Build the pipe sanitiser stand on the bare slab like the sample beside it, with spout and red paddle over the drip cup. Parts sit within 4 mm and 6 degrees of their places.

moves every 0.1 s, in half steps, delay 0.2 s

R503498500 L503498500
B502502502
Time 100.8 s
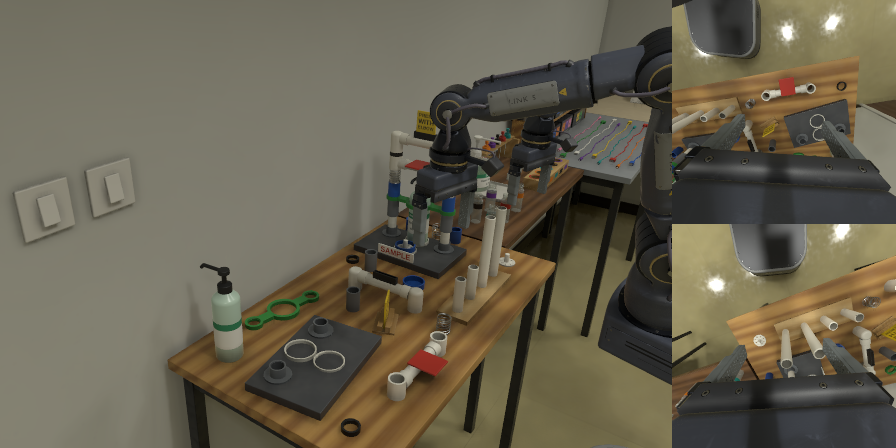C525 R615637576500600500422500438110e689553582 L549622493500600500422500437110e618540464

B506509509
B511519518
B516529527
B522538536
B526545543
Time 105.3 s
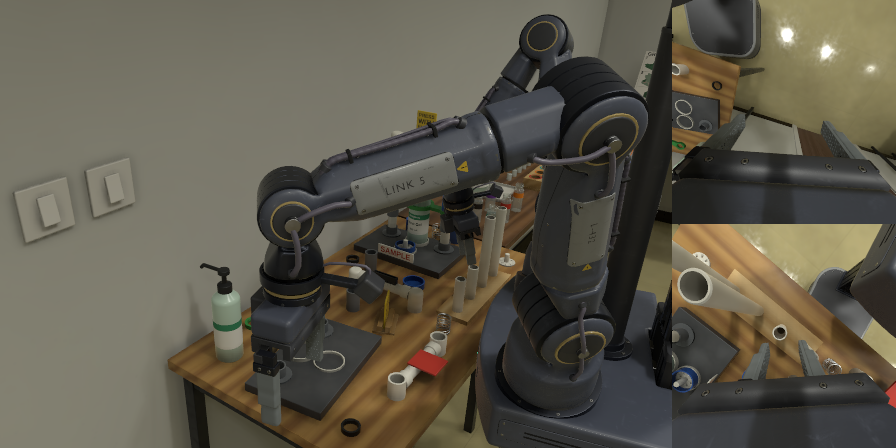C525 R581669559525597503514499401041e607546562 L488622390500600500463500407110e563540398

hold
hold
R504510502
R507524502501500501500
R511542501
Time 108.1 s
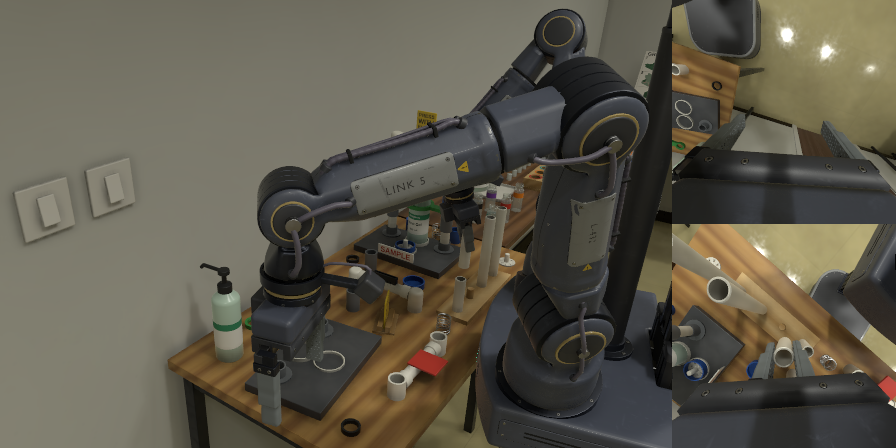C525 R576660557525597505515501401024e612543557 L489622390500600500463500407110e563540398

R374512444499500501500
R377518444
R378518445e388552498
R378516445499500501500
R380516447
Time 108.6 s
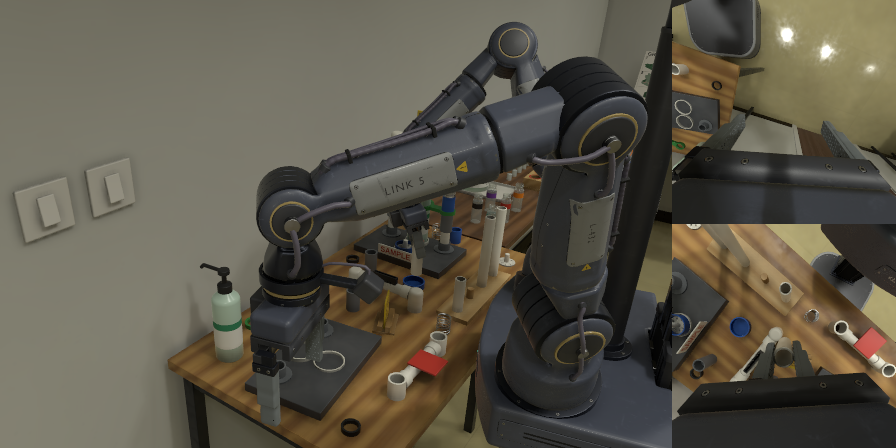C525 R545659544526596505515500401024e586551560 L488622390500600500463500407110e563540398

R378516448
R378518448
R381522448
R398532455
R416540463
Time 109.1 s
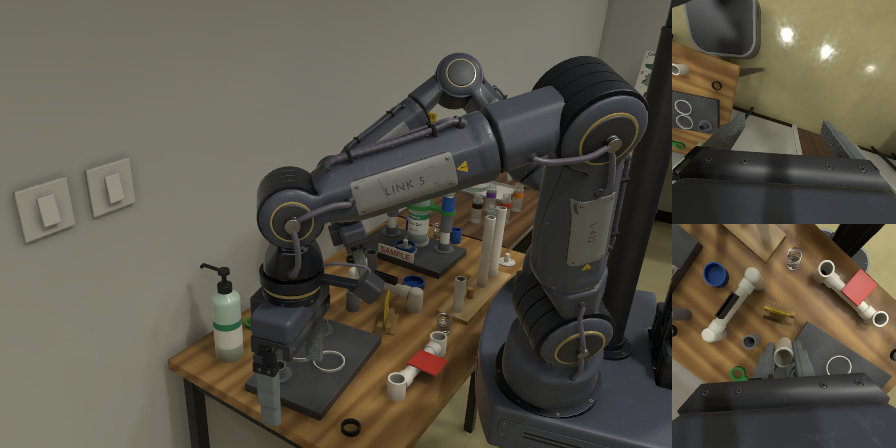C525 R517663531526596504515500401024e560566553 L488622390500600500463500407110e563540398

R449542479
R476536492
R496522501
hold
hold
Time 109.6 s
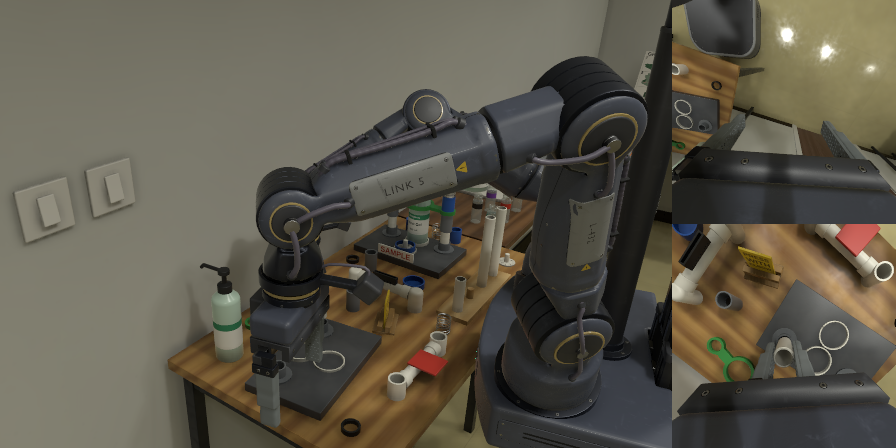C525 R495672521526596504515500401024e545581544 L488622389500600500463500407110e563540398

hold
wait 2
R504496502
R505496503
hold
hold
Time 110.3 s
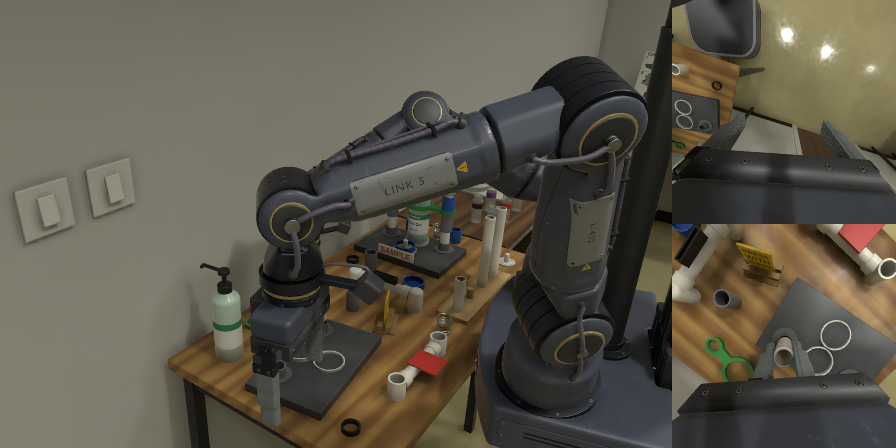C525 R495674521525597504515500401024e545581544 L488622389500600500463500407110e563540398

hold
R501500501
R503504503
R503508503
R504510502
R503510500
R503510500
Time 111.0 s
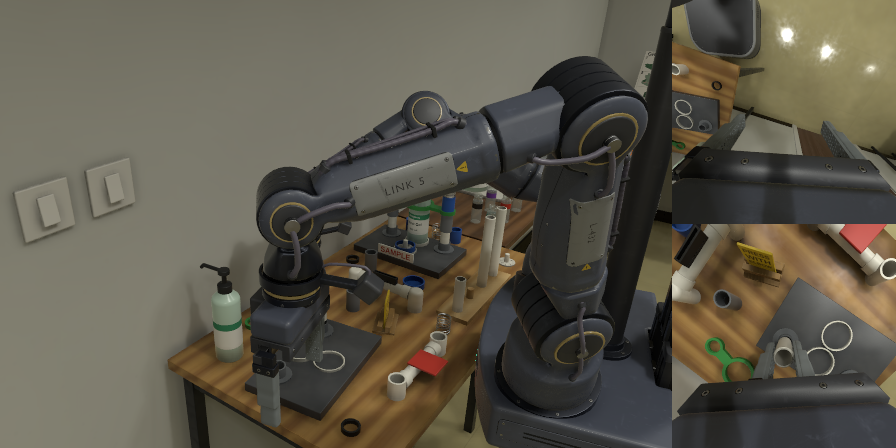C525 R495675522525597504515500401024e545582544 L488622389500600500463500407110e563540398

R501508501
hold
R503502503
hold
hold
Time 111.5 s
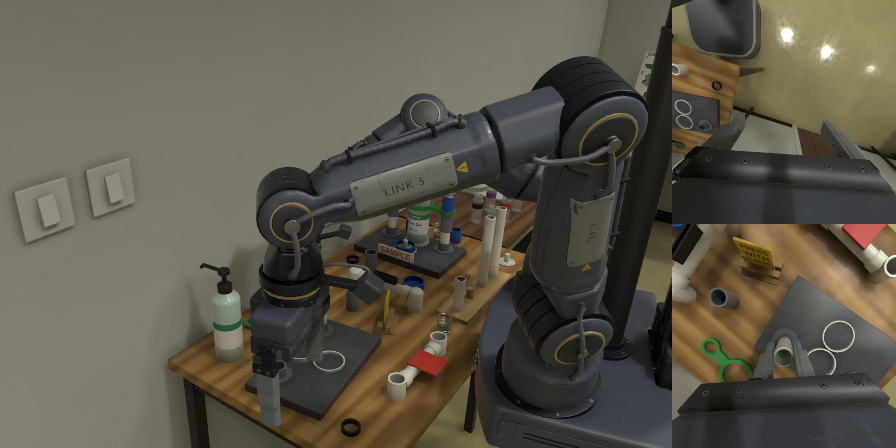C525 R495677522525597504515500401024e545583544 L488622389500600500463500407110e563540398

R503508503
R504516502
R505522503
R505518503501500499515
R504514504
R504510504
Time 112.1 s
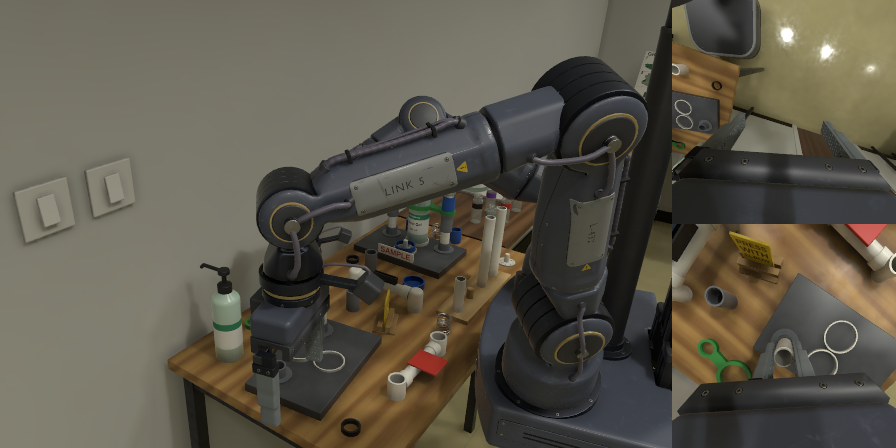C525 R495679522525597503515500401024e544584544 L488622389500600500463500407110e563540398

hold
hold
hold
hold
hold
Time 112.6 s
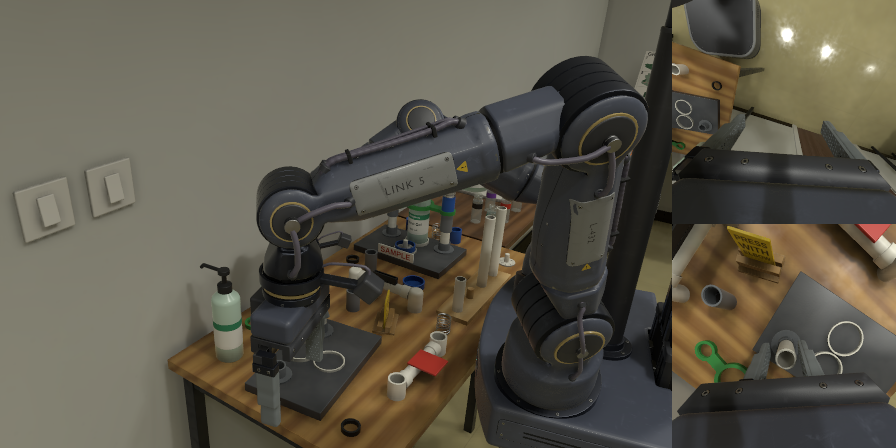C525 R495682522526596504515500401039e543586544 L488622389500600500463500407110e563540398

R503496500
R499482499
R493464498500500500510e504494502
R487446498
R488440505
R499446525500500503500
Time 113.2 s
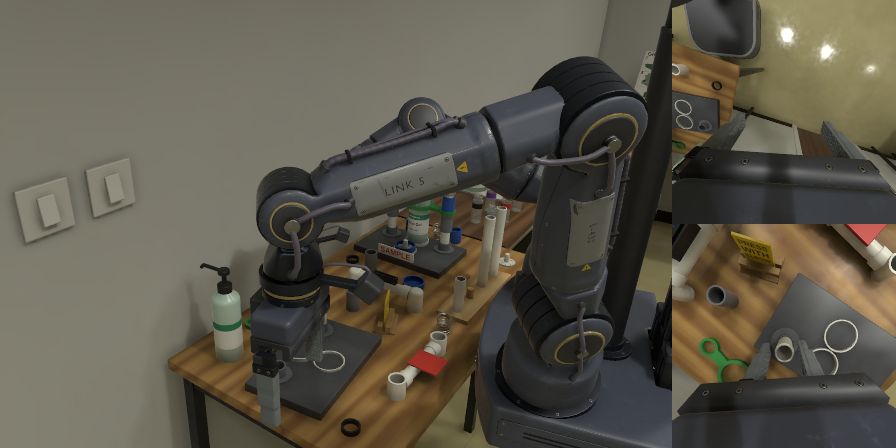C525 R494678522526596504515500401039e544585544 L488622389500600500463500407110e563540398

R516462553500500506500
R534482585498500507500
R544498606497500508500
R550510616498500510500
R553514616499500511500
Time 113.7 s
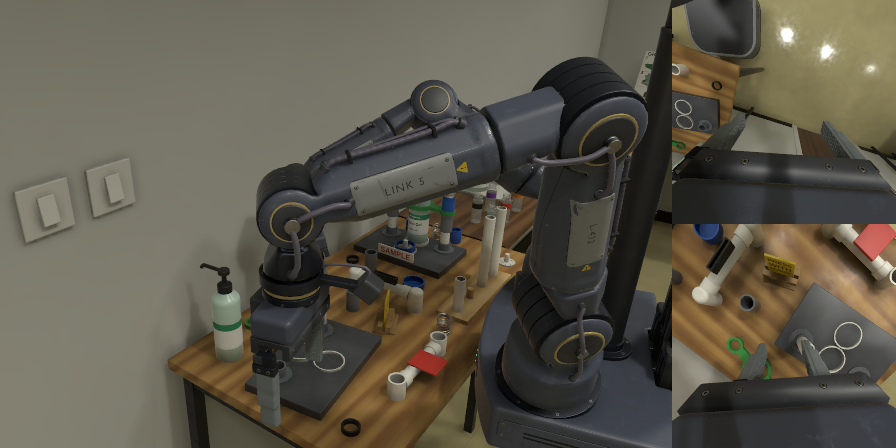C525 R497668534522597503516500401049e550577550 L488622389500600500463500407110e563540398

R552516615499500511500e563484567
R552516618499500511500e564490566
R552518618498500513500
R551518613498500513500
R551518613498500513500
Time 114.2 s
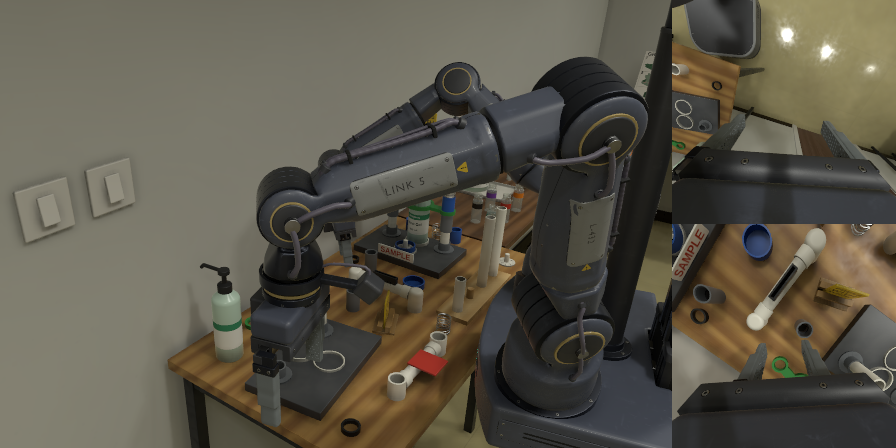C525 R510672564512599502516500401049e566571567 L488622390500600500463500407110e563540398

R552518615499500511500
R551522608498500510500
R546524599500502508500
R533524570500502506500
R520520544
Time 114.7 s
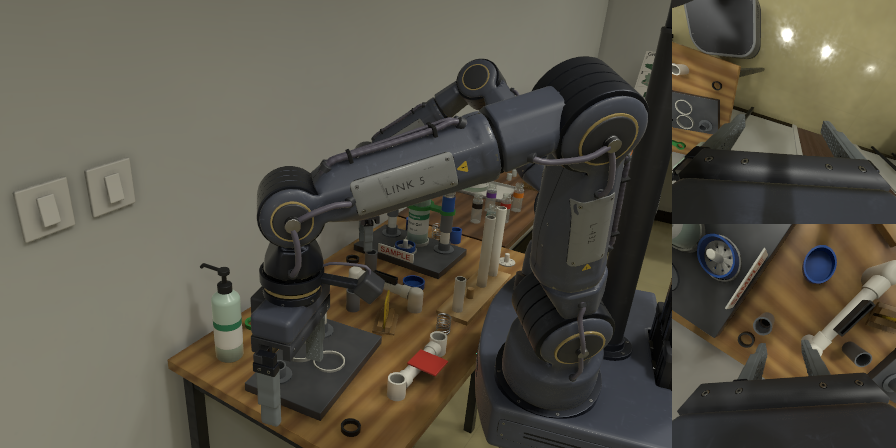C525 R523678592503600500515500401049e582572580 L488622390500600500463500407110e563540398

R509512516
R504504504501500501500
hold
hold
hold
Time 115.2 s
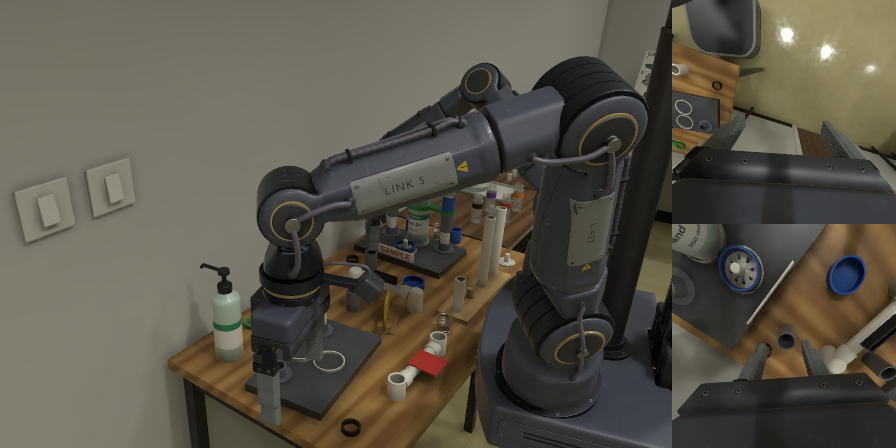C525 R526682601500600500515500401049e585574584 L488622390500600500463500407110e563540398

hold
R500498497
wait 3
R500510497
R502524496
R502540496
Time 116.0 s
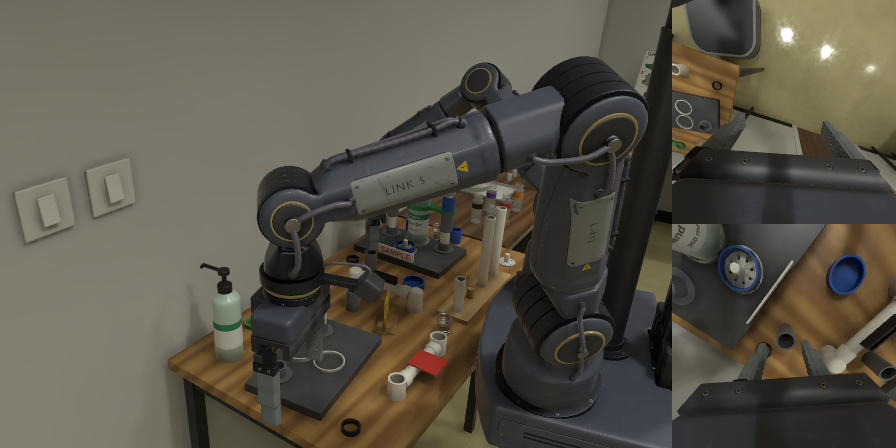C525 R526681600500600501515501401049e585574584 L488622390500600500463500407110e563540398

R502550496e488536516
R500546497499500501500e489534515
R501534499499500501471
R501518501
R500508500
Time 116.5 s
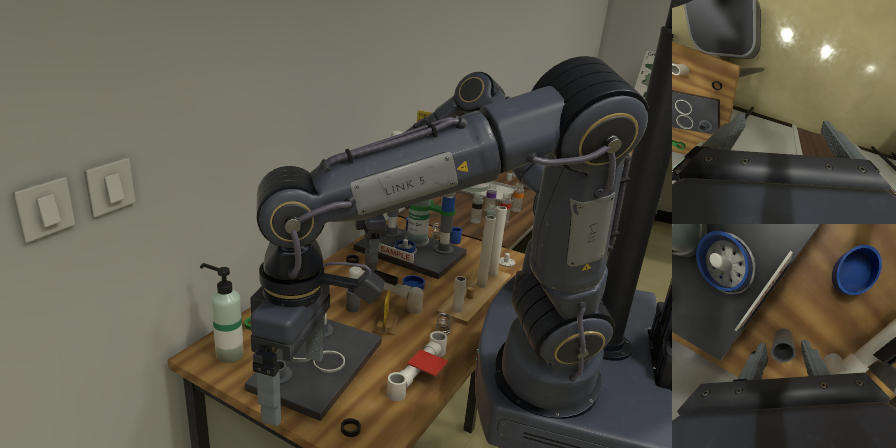C525 R526691599500600500515500401049e583580586 L488622390500600500463500407110e563540398

hold
R501500499
hold
hold
hold
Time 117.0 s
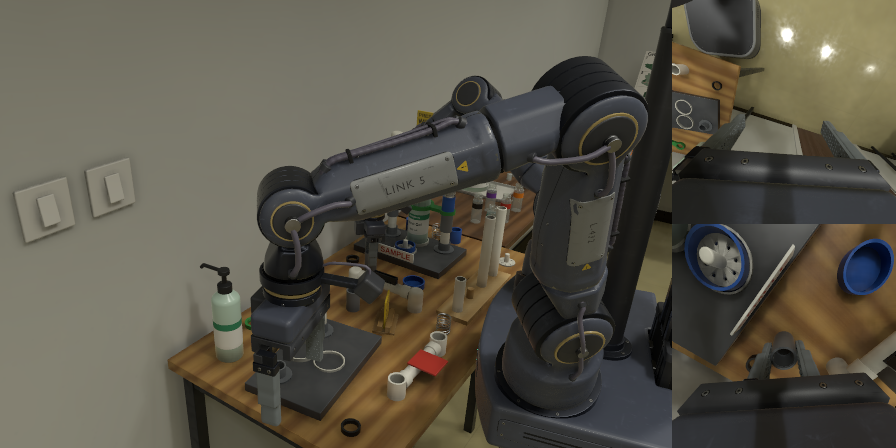C525 R526694600500600500515500401032e582582587 L488622390500600500463500407110e563540398

hold
R502484496
R499464490
R488438468
R479424441
R471416416500498500500
R466416402
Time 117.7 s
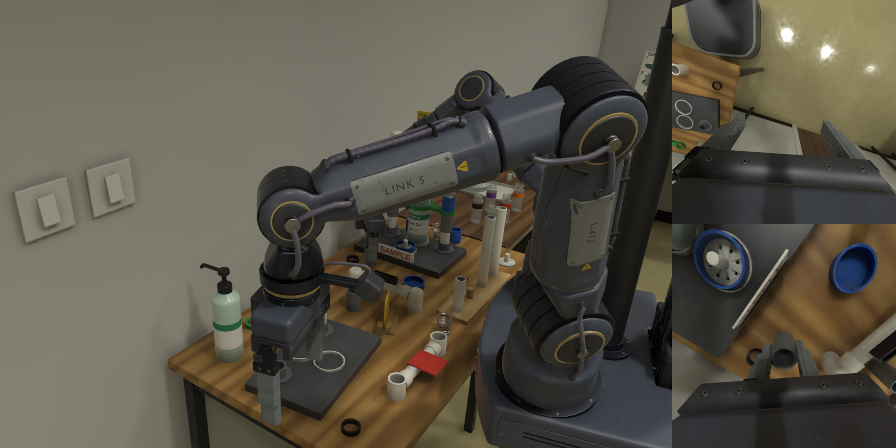C525 R525688597500600500515500401032e583578585 L488622390500600500463500407110e563540398

R462420395
R458424390
R455434387e473476457
R453448381e465486458
R450464378e453496456
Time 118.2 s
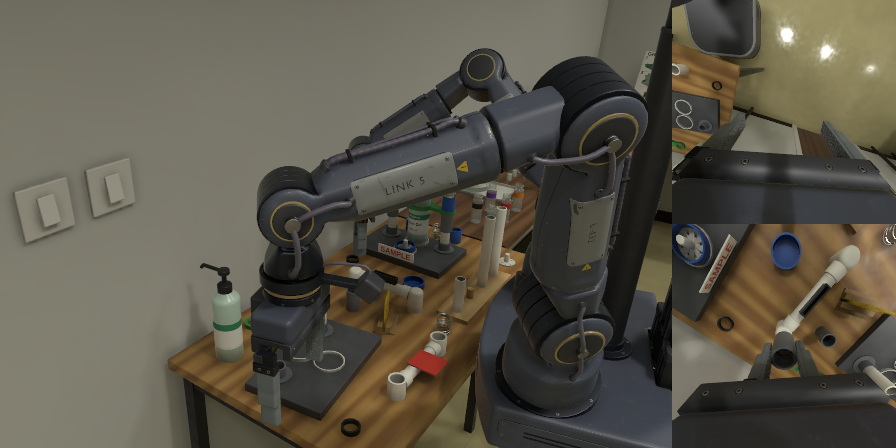C525 R515667573500600500516500401032e580564573 L488622390500600500463500407110e563540398

R449480377e443504452
R449496374500500500500e436514447
R450506375
R456516389
R465524407
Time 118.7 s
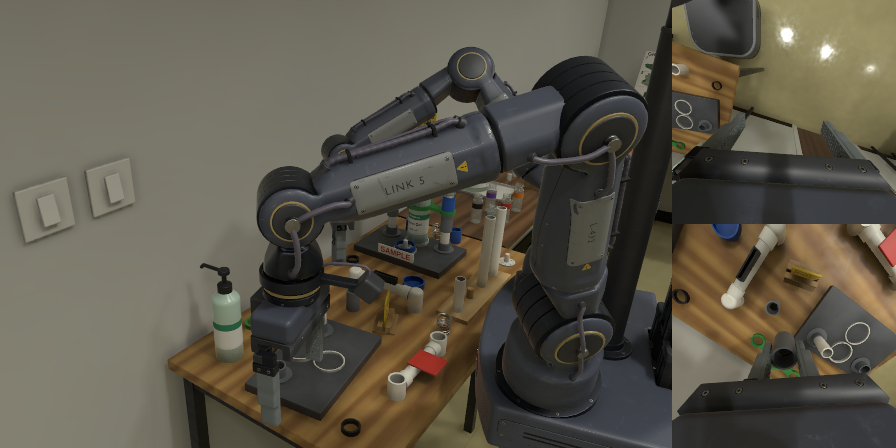C525 R502659541500600500516500401032e568563560 L488622390500600500463500407110e563540398

R478528439
R490526474
hold
R503506500
hold
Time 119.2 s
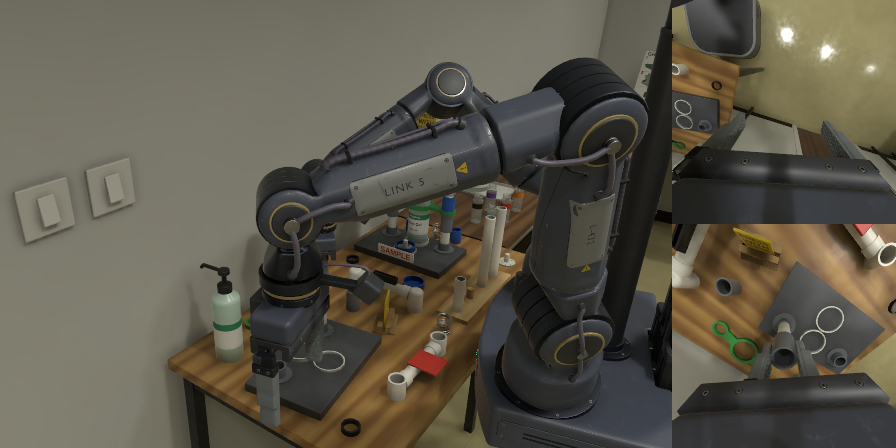C525 R494665521500600500516500401032e556569550 L488622389500600500463500407110e563540398

hold
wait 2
R503498503
R504498504
hold
hold
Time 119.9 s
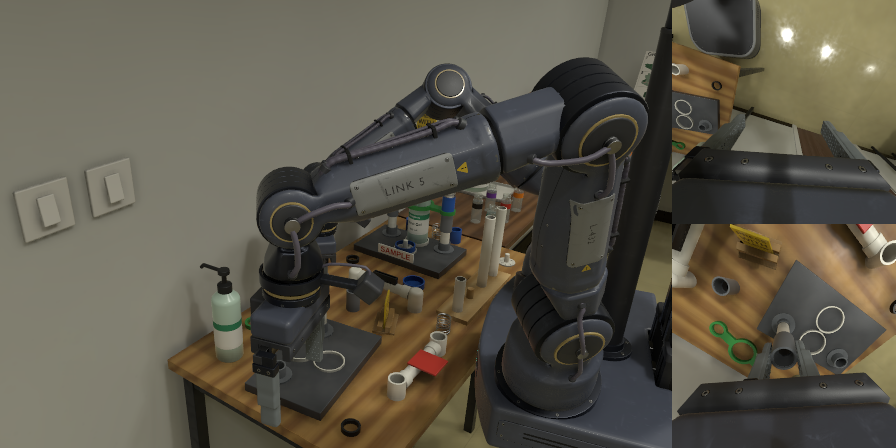C525 R494666521500600500516500401032e556569550 L488622389500600500463500407110e563540398

hold
R501500501
R501502501
R501506501
R503510500
R503510500
R503510500
